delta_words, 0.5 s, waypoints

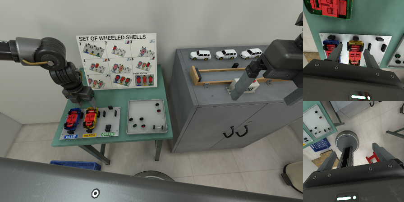R 254 235 180, 0 100 0, 99 0 -12, 110. L -317 536 359, 0 100 0, 99 0 -12, 66. Camera 618, 0 81 58, 100 0 0

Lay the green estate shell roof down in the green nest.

R right 0 L left 34 up 5 away 45 cw 38 open 1
